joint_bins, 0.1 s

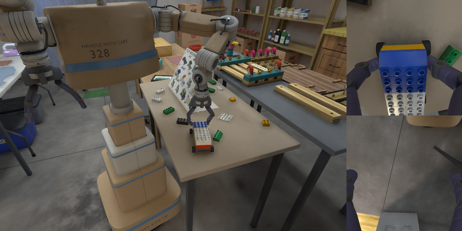R joints -42 144 58 126 -67 29 85, 318 -262 306, 0 0 -100, 0 100 0, 126, tips 0 -74 146, 0 74 147. L joints 85 41 -112 110 -66 -13 37, 329 277 65, 1 -1 -100, 50 87 0, 56, tips 0 35 145, 0 -38 146. Torso joints 532. Base. Camera 933 -205 604, -73 41 -54, 50 86 -3

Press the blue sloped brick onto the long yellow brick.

128 128 128 128 128 128 128 255 128 128 128 128 128 128 130 128 129 131 125 129 131 85 128 128 128 128 128 128 128 128 128 128
